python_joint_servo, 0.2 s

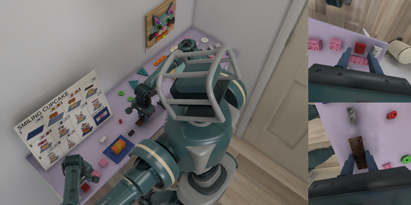R joints 82 26 -101 114 -103 79 -4, 353 -52 45, 0 1 -100, 100 7 0, 31. L joints 57 89 -78 126 77 -74 -137, 308 375 51, -1 0 -100, -8 100 0, 44. Torso joints 383. Base. Camera -244 543 1322, 39 -44 -81, -74 -67 0
right.servo_j([1.424, 0.455, -1.768, 1.991, -1.803, 1.382, -0.068])
right.gripper.move(0.031)
left.servo_j([0.993, 1.552, -1.359, 2.195, 1.346, -1.291, -2.391])
left.gripper.move(0.044)
torso.move(0.383)
base.move(0.000, 0.000, 0.000)

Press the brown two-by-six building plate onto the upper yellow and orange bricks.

right.servo_j([1.463, 0.309, -1.704, 1.932, -1.727, 1.448, 0.001])
right.gripper.move(0.001)
